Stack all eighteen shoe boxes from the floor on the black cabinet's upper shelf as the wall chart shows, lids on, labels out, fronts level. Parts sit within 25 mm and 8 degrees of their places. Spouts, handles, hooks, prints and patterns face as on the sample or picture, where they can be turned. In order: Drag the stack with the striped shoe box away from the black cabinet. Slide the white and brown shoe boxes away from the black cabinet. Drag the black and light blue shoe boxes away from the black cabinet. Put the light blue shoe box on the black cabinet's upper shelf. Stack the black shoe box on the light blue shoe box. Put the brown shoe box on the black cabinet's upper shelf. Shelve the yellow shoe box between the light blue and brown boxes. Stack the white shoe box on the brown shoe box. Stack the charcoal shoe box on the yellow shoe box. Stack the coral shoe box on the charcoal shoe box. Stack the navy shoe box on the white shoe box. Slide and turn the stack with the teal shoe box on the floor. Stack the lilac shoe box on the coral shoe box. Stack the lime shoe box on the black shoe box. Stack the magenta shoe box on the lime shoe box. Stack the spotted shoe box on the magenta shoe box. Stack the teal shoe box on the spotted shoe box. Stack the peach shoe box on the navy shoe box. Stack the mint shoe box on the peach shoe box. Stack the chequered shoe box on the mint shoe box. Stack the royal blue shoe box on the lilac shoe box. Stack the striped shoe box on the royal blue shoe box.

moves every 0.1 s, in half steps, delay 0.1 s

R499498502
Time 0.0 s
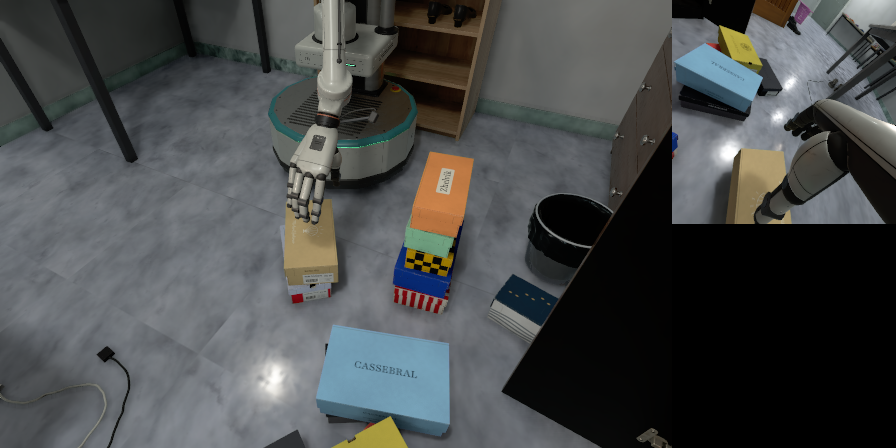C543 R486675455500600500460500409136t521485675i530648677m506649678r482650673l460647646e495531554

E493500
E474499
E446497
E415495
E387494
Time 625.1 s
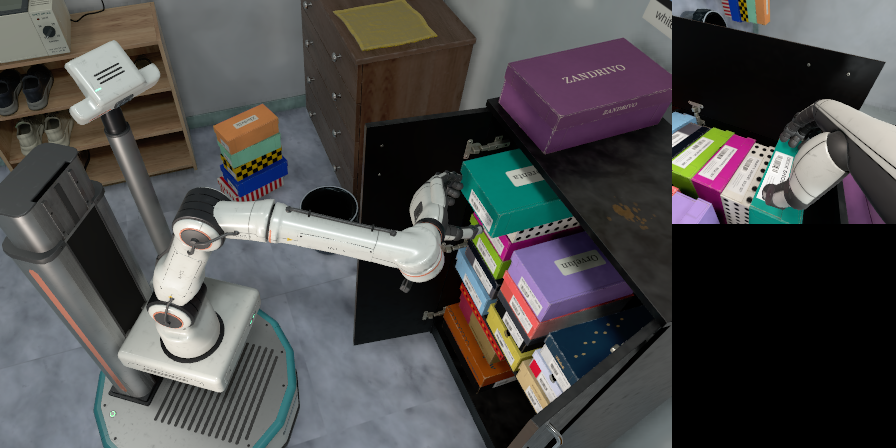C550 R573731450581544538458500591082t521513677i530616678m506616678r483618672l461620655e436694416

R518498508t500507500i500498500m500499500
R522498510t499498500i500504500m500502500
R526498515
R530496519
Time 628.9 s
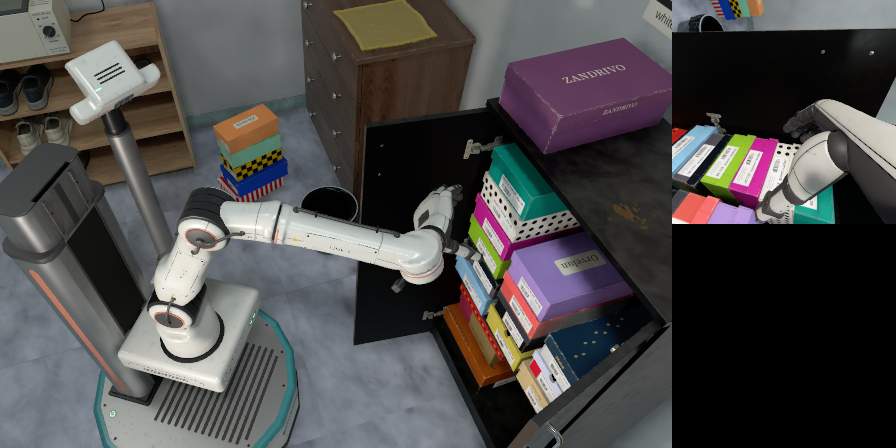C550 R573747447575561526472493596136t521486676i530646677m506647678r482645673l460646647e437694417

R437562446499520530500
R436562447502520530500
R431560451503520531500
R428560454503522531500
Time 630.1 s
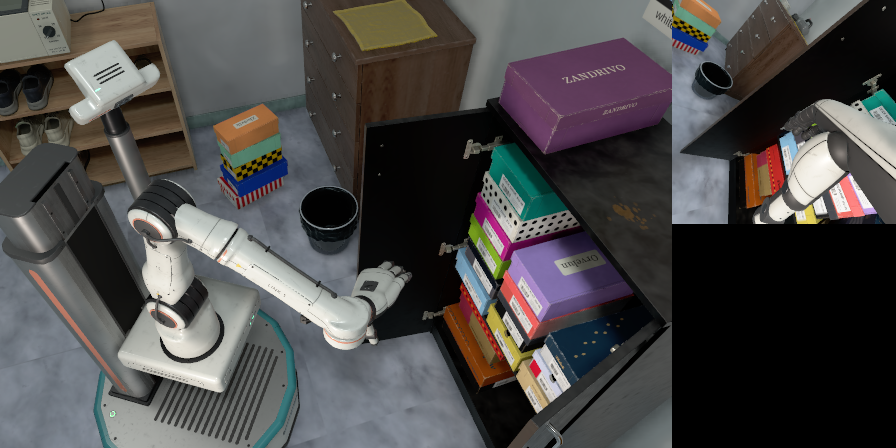C550 R525787421529595513528479594136t522482674i530651676m506651677r482651672l460649645e416689417

R429536498516522528500
R430532502515520527500
R431528506518520527500
R436524508518520527500
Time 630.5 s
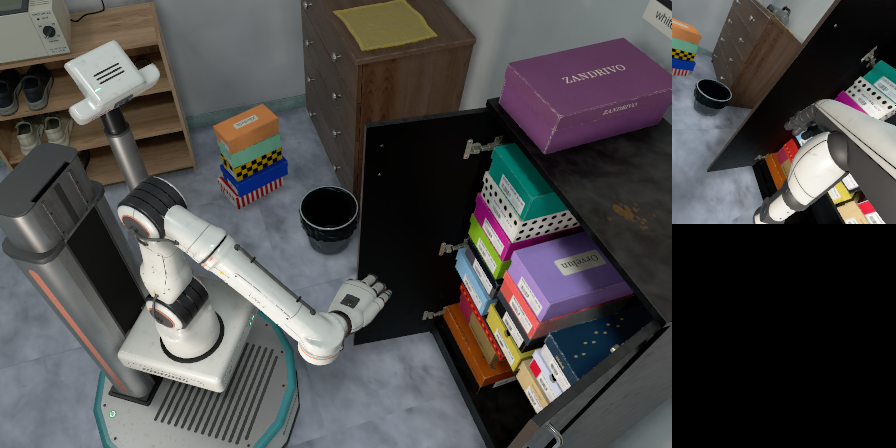C550 R509795420512597521548475584136t522482674i530651676m506651677r482651672l460649645e412688418

R441522511519520525500
R444520514520520523500
R451516516518520521500
R458512515519518518500
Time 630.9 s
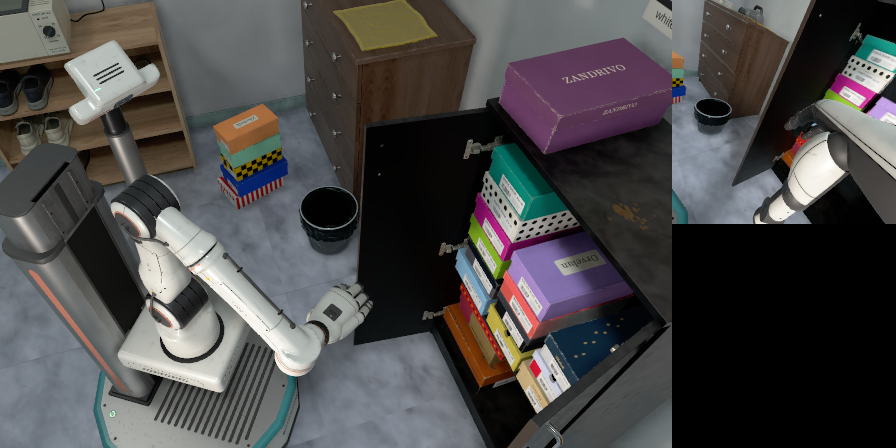C550 R495800424499594535565474571136t522482674i530651676m506651677r482651672l460649645e409688419

R468508512516512515500
R477506510512508511500
R488502505505504506500
hold
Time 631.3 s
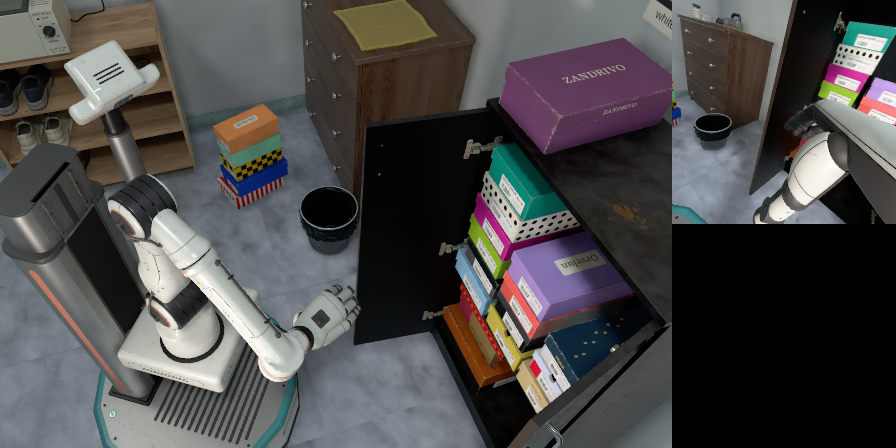C550 R487802427494588546575474560136t522482674i530651676m506651677r482651672l460649645e408688419

hold
hold
R500500500
hold
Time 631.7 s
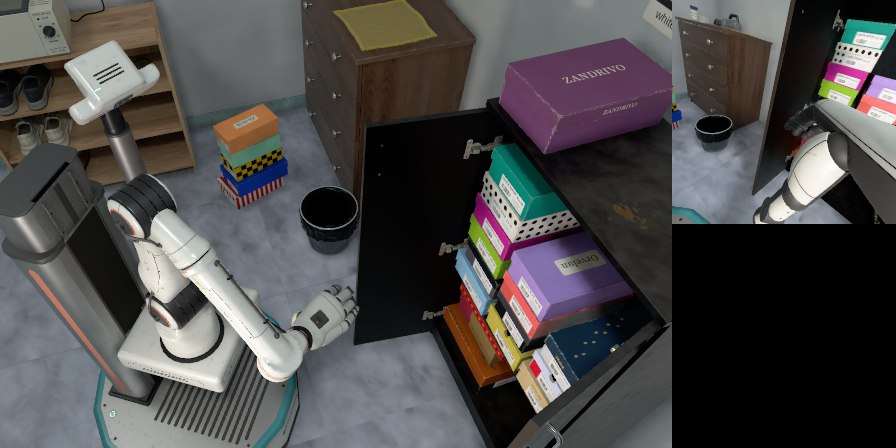C550 R487802427493588547576474560136t522482674i530651676m506651677r482651672l460649645e407688419

R501502502
hold
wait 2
B499502502
B497507508
